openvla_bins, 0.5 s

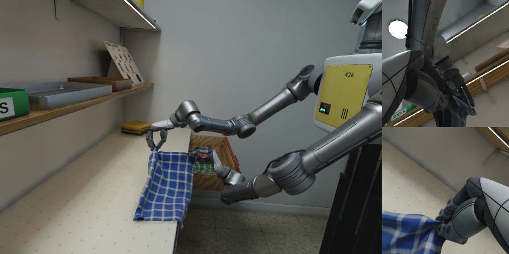R -169 92 948, -28 92 26, -96 -28 -3, 0, tips 16 36 134, 25 51 135, 7 53 136, -12 52 131. L 1 122 957, -99 -7 13, -3 97 26, 0, tips 17 -40 135, 23 -54 136, 7 -53 137, -11 -51 131. Base. Camera 1313, 7 -96 -26

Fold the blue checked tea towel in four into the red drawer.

132 96 121 124 132 130 0 128 128 128 128 128 128 128 128 128 128 128 128 132 95 109 119 144 117 1 128 128 128 128 128 128 128 128 128 128 128 128 128 128 128
